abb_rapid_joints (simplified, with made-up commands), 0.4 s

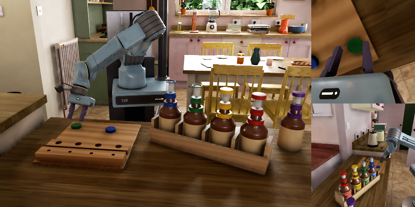R joints -14 64 -66 134 108 67 56, 452 -264 52, 48 -29 -83, -51 -86 1, 45. Torso joints 469. Base. Camera 1453 -63 464, -93 13 -35, 13 99 1
MoveAbsJ [-13.7,63.8,-66.0,133.8,108.3,67.5,55.5], v10, fine, tool0;
g_MoveTo 45.3;
Set_torso [468.8];
Set_base [0.0,0.0,0.0];

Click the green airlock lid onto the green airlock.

MoveAbsJ [-13.5,64.7,-65.4,133.6,109.0,67.8,55.1], v20, fine, tool0;
Set_base [-0.1,0.0,0.0];
